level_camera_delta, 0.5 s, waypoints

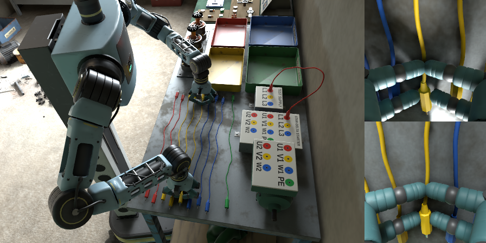R -82 902 456, 0 100 1, 98 0 -20, 0, tips 19 -6 109, 19 7 109, -19 12 108, -19 -12 108. L 10 900 901, 0 100 0, -98 0 19, 0, tips 19 6 111, 19 -7 111, -19 -14 109, -19 13 109. Base. Camera 894, -7 75 66, 100 9 0

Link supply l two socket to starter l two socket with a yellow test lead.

R500488500500500500500t500505496i500490494m500492495r500508494 L501489500500500500500t500495495i500508494m500507497r500494497 B500500500
